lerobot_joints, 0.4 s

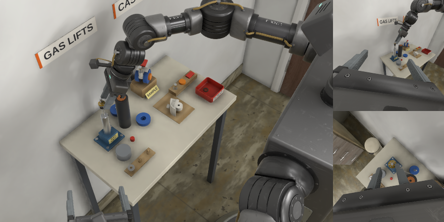R joints 91 -5 -91 53 -62 -2 -82, 679 82 233, 30 35 -89, 76 -65 0, 38. L joints -32 60 52 131 -42 15 -119, 427 401 367, 75 -64 -20, -67 -70 -26, 110. Torso joints 736. Camera 64 642 1179, 35 -52 -78, -84 -55 -1
{"right_j1.pos": 91.3, "right_j2.pos": -4.6, "right_j3.pos": -91.4, "right_j4.pos": 53.0, "right_j5.pos": -62.5, "right_j6.pos": -2.1, "right_j7.pos": -82.0, "right_grip.pos": 34, "left_j1.pos": -32.5, "left_j2.pos": 59.7, "left_j3.pos": 51.7, "left_j4.pos": 131.2, "left_j5.pos": -42.5, "left_j6.pos": 15.3, "left_j7.pos": -118.5, "left_grip.pos": 100, "t1.pos": 735.7}

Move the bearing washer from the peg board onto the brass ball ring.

{"right_j1.pos": 79.9, "right_j2.pos": 5.0, "right_j3.pos": -90.8, "right_j4.pos": 84.3, "right_j5.pos": -51.4, "right_j6.pos": -27.1, "right_j7.pos": -70.2, "right_grip.pos": 34, "left_j1.pos": -32.5, "left_j2.pos": 59.7, "left_j3.pos": 51.8, "left_j4.pos": 131.3, "left_j5.pos": -42.5, "left_j6.pos": 15.2, "left_j7.pos": -118.5, "left_grip.pos": 100, "t1.pos": 735.6}
